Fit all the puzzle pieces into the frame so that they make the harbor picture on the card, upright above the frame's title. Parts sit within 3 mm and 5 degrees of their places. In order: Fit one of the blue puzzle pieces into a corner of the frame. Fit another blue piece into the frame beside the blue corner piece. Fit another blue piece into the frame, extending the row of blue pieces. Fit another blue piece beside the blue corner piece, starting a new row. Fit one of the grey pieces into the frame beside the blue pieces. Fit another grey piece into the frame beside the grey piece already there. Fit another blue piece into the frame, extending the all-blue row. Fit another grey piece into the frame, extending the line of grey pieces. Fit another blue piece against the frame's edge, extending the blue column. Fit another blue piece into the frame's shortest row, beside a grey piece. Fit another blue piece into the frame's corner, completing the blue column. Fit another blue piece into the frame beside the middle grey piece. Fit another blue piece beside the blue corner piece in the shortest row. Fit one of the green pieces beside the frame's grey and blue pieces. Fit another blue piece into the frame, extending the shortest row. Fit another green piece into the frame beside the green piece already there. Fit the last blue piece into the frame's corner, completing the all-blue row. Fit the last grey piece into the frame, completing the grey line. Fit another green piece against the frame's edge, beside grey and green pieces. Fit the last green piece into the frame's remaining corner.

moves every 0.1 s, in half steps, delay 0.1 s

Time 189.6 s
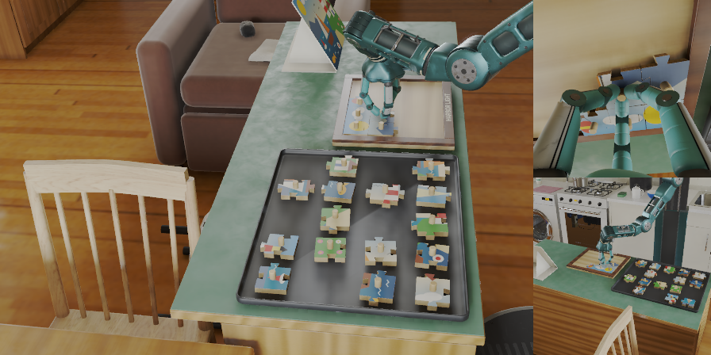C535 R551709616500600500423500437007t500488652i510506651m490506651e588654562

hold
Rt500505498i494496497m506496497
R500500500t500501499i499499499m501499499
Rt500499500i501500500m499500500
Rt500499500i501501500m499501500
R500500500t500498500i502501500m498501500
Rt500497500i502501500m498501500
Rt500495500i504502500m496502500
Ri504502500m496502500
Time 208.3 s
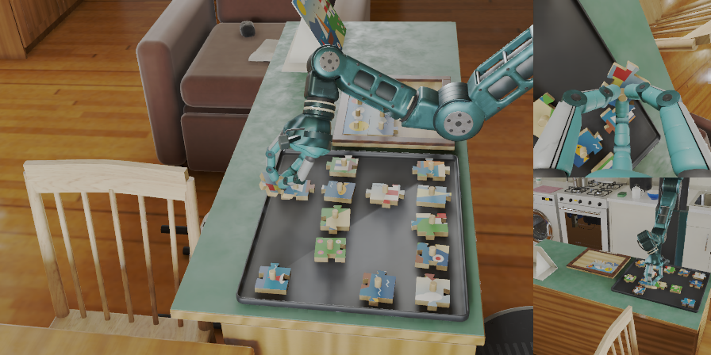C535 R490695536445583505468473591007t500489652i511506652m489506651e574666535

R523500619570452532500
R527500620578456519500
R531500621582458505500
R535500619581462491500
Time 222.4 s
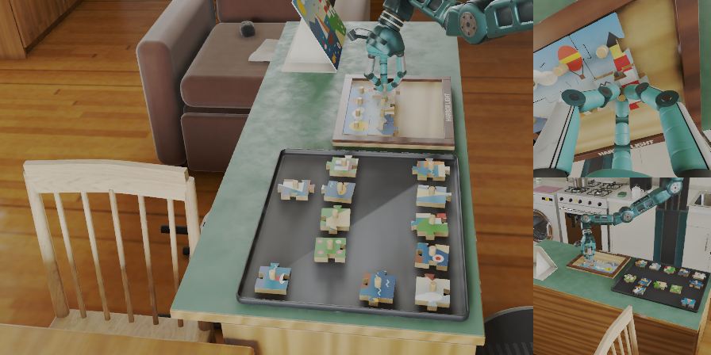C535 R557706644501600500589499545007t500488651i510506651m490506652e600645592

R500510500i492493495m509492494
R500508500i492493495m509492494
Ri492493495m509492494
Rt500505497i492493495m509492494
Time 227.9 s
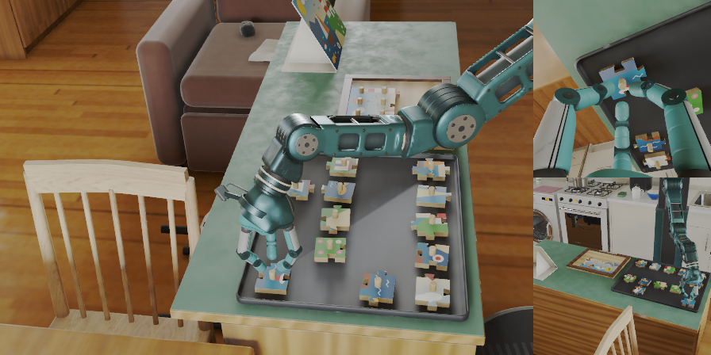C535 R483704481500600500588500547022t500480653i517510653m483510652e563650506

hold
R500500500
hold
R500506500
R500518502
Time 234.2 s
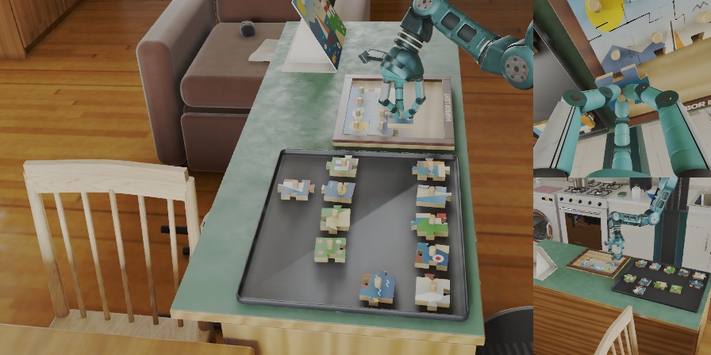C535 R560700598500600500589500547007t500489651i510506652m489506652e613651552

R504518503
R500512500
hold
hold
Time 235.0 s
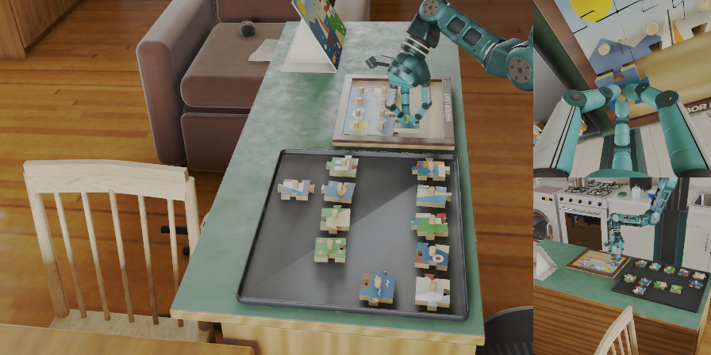C535 R563704599500600500588500547007t500489651i510506652m489506652e614652552

R500510500
R500510500
R500510500
R500512500
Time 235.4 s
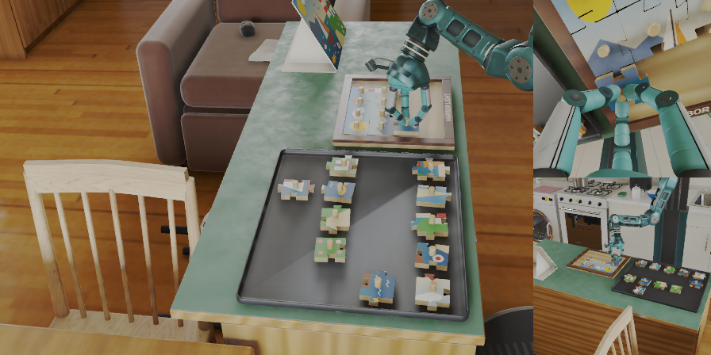C535 R563706599500600500588500547007t500489651i510506652m489506652e614652552

R500512500
R498510500
R498508500
hold
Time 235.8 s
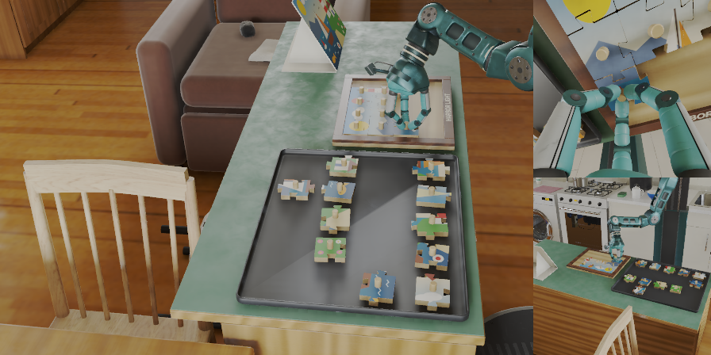C535 R562708599500600500588500547007t500489651i510506652m489506652e614652552

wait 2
Rt500504498i496497498m504497498
Rt500501500i499500500m501500500
Rt500499500i501500500m499500500
Rt500498500i501501500m499501500
Rt500498499i502501499m498501499
Rt500497500i502501500m497501500
Rt500495500i505503500m496502500
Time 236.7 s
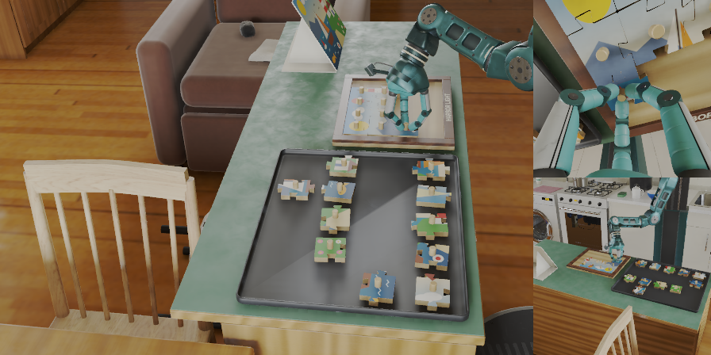C535 R562708599500600500588500547012t500486651i512507652m487508652e614652552

hold
Rt500497501
Rm499501501
R500498500
Rt500499500
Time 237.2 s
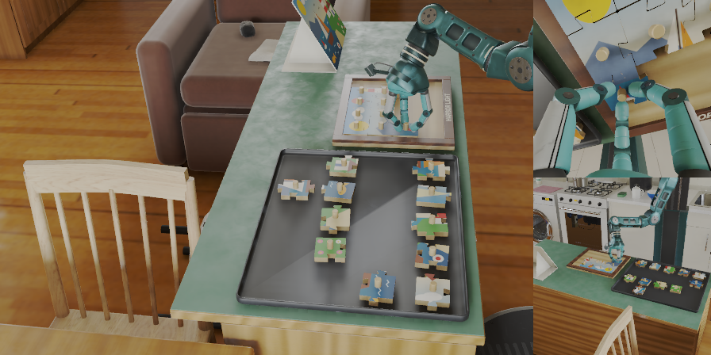C535 R562708599500600500588500547021t500481652i516509652m483510652e614652552

R500498500
R500496500
R500490500
R500484500
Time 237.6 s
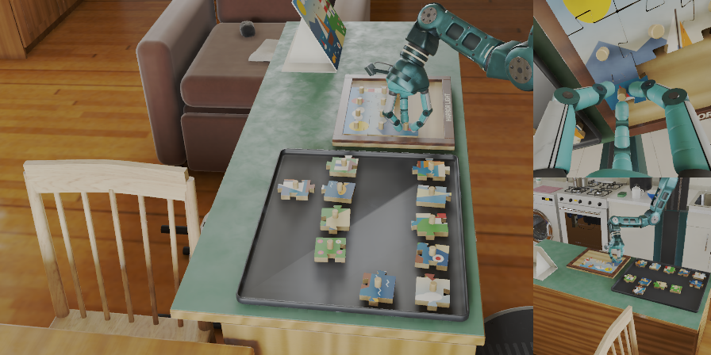C535 R562708599500600500588500547023t500480652i517510652m483510653e614652552

R494476497
R486468496
R456472487502504500500
R412484470502510498500
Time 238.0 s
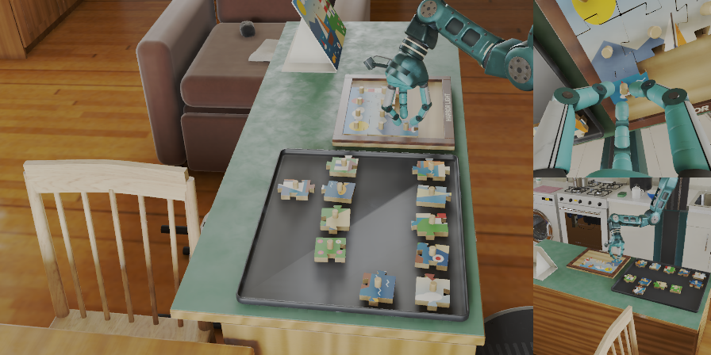C535 R561703598500600500588500547023t500480652i517510652m483510653e613651552

R376496452503512496500
R361500435502512498500
R360500423502512500500
R366498412502512502500
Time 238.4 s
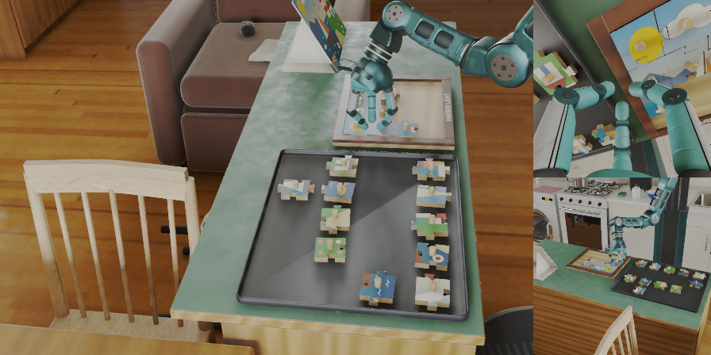C535 R538701589502600501592497540023t500480652i517510652m483510653e602648551

R374498401501510504500
R382498392499508504500
R396498390497506504500
R412500395
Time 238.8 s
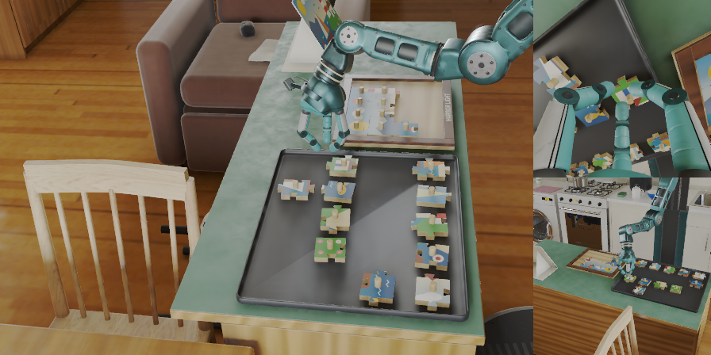C535 R511701569502600502594498533023t500480652i517510652m483510653e586642546

R438504417497502504500
R464510448
R485516477
R497516493
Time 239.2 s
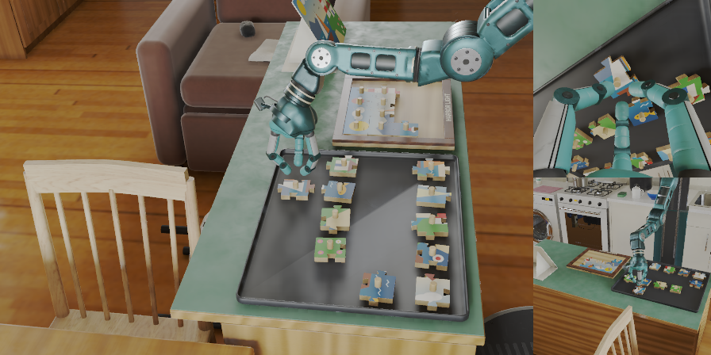C535 R497702551500600500595500531023t500480652i517510652m483510653e577636539

R500510500
hold
R500502500
hold
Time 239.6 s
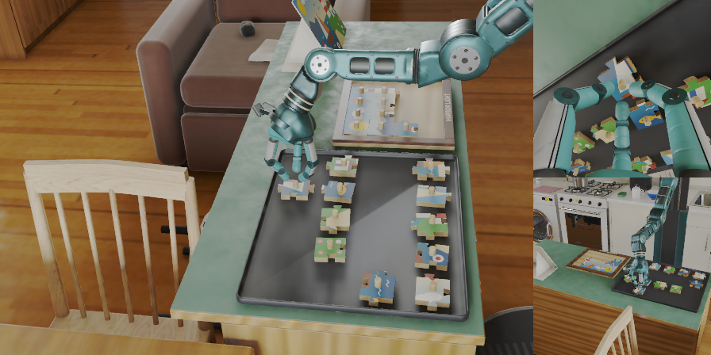C535 R496704550500600500595500531023t500480652i517510652m483510653e576636539

hold
R500514502
R500526502t500503500i498499500m502499500
R500528500t500503499i497498499m504497498
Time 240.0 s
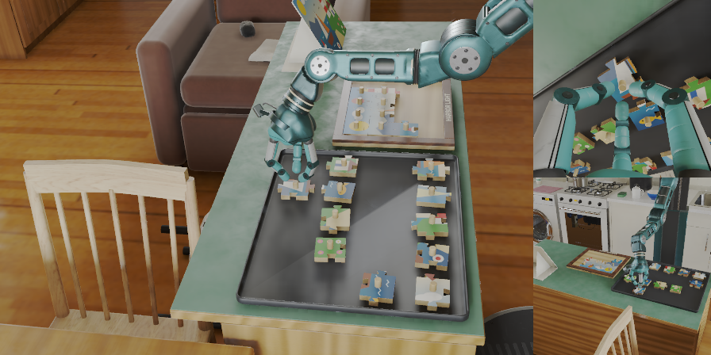C535 R496705550500600500595500531023t500480652i517510652m483510653e576636539

R500524500t500502500i499499500m502499500
R502514500t500505500i497498500m504498500
Ri497498501
Rt500505500m504498500
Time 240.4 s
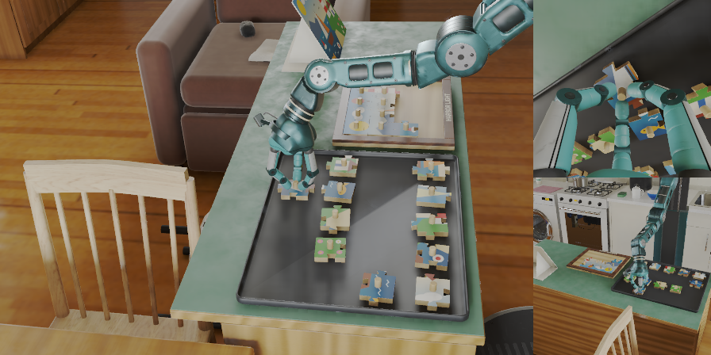C535 R496710550500600500595500531016t500483652i515508652m486508652e574634539

Rt500501500i499500500m501499500
Rt500504498i495497497m505497497
Rt500506497i492496495m508495495
Rt500505498i494497497m507496497
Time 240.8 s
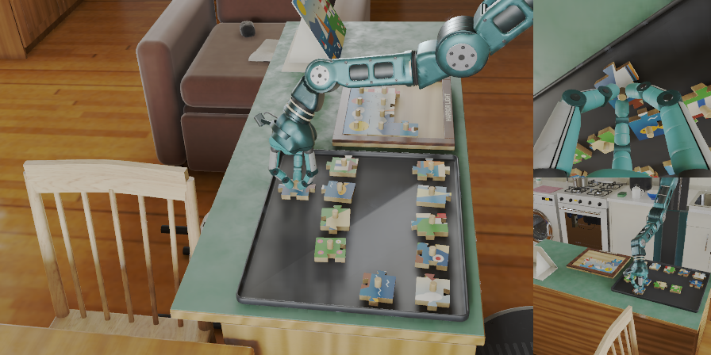C535 R496710550500600500595500531010t500487652i512507652m488507652e575634539

R500498500t500505498i494497497m507496497
R500486500
R500470500i494496497m507496496
R503456507t500505497
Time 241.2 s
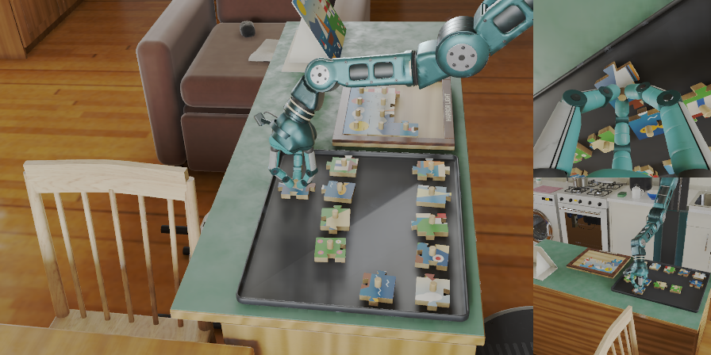C535 R496709550500600500595500531008t500488652i511506652m490506652e575635539

R511452522
R533464558502502498500t500506497i493496496
R558482594502504498500
R577494616i492495496m508495495
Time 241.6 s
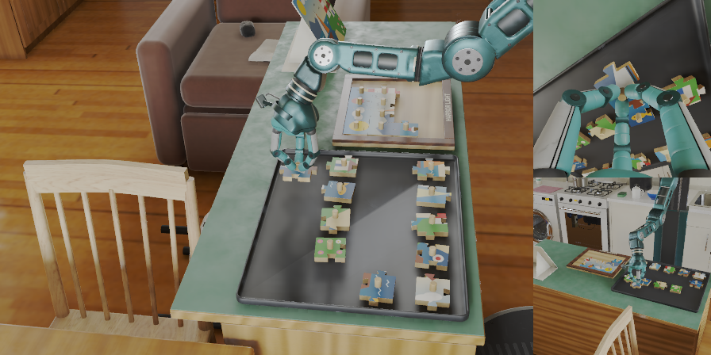C535 R499700556500600501595500530008t500488652i511506652m490506652e579638541

R588500620500502498500t500507497m509495495
R599502615
R606502610500502498500i491495495m509494495
R611500603500502498500
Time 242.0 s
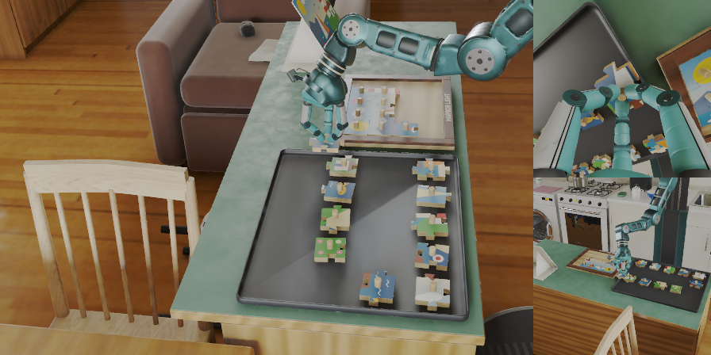C535 R518700581500600501596499529007t500488652i511506652m490506652e590643550

R616500596
R624500587
R625500579
R617500565498500500500
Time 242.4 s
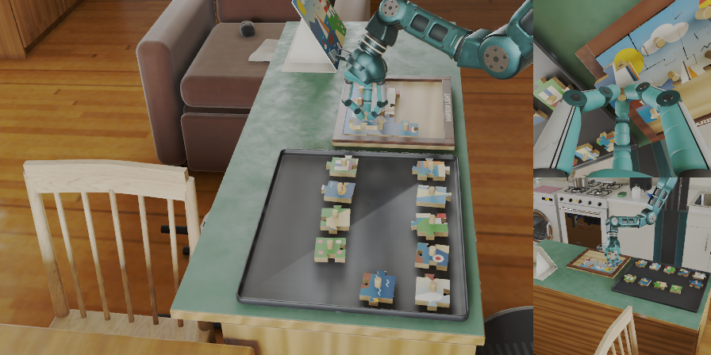C535 R543700601500600501596499528007t500488652i511506651m490506652e603647557

R601500551
R568508531500498500500
R536516514
R514520504
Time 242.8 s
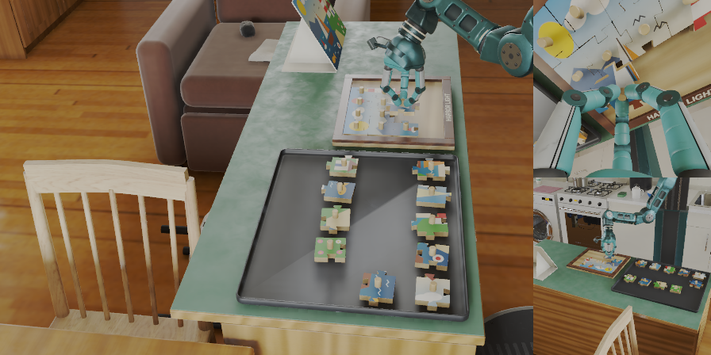C535 R564700612499600500596501528007t500488652i511506651m490506652e613648560

R502516500
R498510500
hold
hold
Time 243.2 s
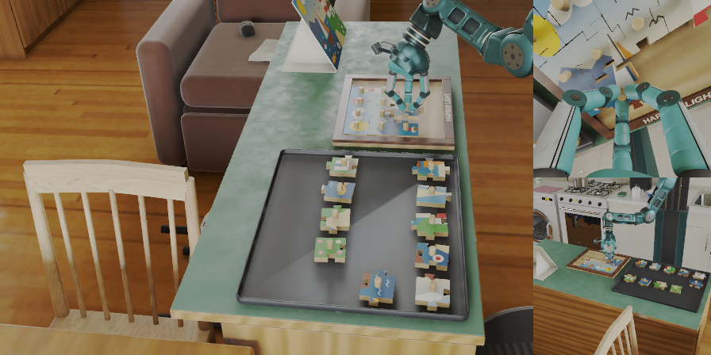C535 R565704613500600500596500529007t500488652i511506651m490506652e613648560

hold
hold
R498500500498498500500
R498504498
R500508500500498500500
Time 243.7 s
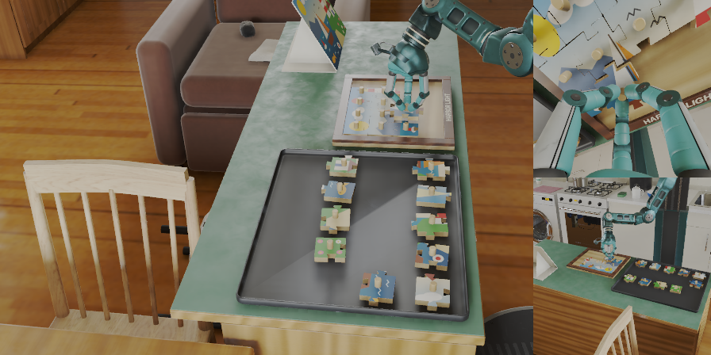C535 R565704613500600500596500530007t500488652i511506651m490506652e613648560

R500512500
R500512500
R500510500
R500510500
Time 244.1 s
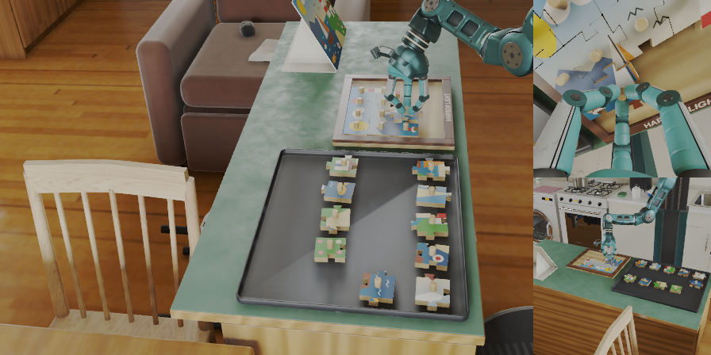C535 R565706613500600500595500530007t500488652i511506651m490506652e613648560

R500512500
R500508500
hold
hold
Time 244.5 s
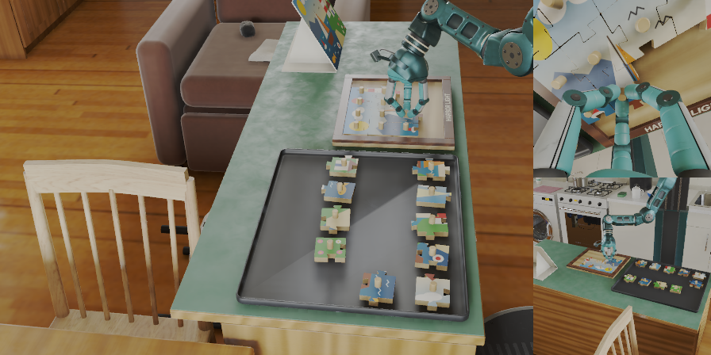C535 R565708613500600500595500530007t500488652i511506651m490506652e613648560

Rt500504498i495496497m506496497
Rt500501500i499499500m501499500
Rt500499500i501500500m499500500
Rt500498500i501501500m499501500
Rt500498499i502501499m498501499
Rt500497500i502501500m498501500
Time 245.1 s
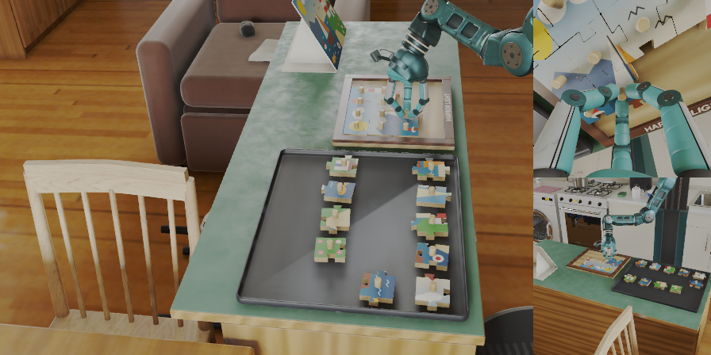C535 R565708613500600500595500530011t500486652i512507652m488507652e613648560

Rt500495500i504502500m496502500
Rm496502501
hold
Rt500498500m498501500
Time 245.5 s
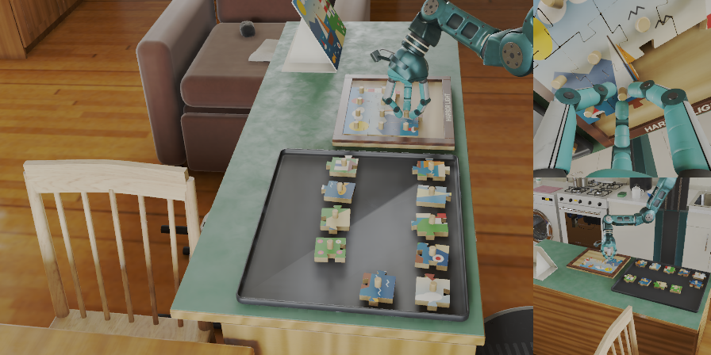C535 R565708613500600500595500530020t500481652i516509652m484509652e613648560

Ri501501501
R500498500
hold
R500496500
R500492500
R500484500
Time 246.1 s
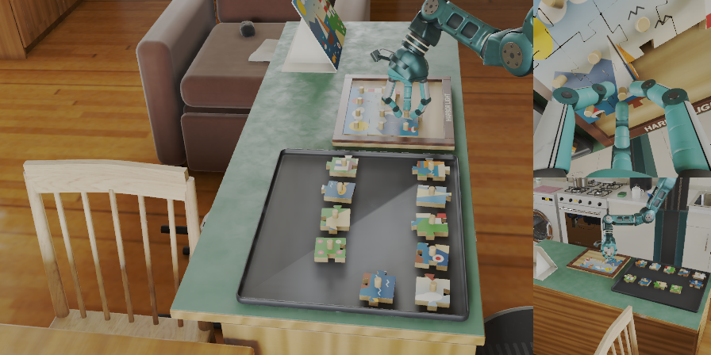C535 R565708613500600500595500530023t500480652i517510653m483510652e613648560

R498478498
R491472491
R474472474
R440482444501500496500
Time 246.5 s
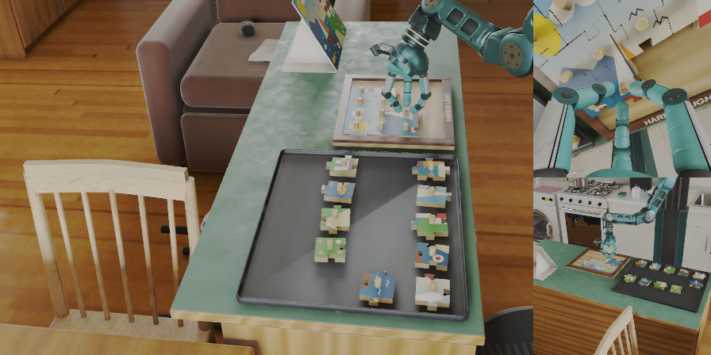C535 R564703612500600500595500530023t500480652i517510653m483510652e613648560

R413494411503500494500
R400500391503502496500
R400502379502502498500
R407502374
